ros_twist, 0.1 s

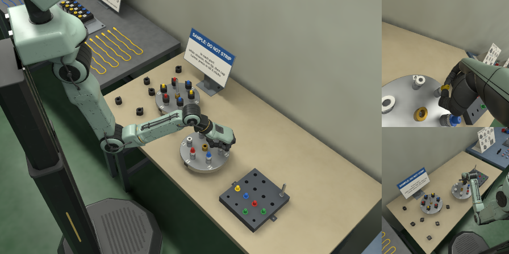R 574 -166 972, 2 -1 -100, 92 -39 2, 3, tips 22 40 128, 25 68 130, 8 54 76, -13 51 67. Base. Camera 41 -1093 2328, 25 60 -75, 92 -39 0

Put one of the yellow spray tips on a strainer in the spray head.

twist: {linear: {x: 0.000, y: 0.000, z: 0.000}, angular: {x: 0.00, y: 0.00, z: 0.00}}
gripper: {position: 0.005}
thumb: {thumb_x: -0.003, thumb_y: -0.018, thumb_z: 0.001}
index: {index_x: -0.006, index_y: 0.016, index_z: -0.001}
middle: {middle_x: 0.000, middle_y: 0.000, middle_z: 0.000}
ring: {ring_x: 0.000, ring_y: 0.000, ring_z: 0.000}
cmd_vel: {linear: {x: 0.000, y: 0.000}, angular: {z: 0.00}}
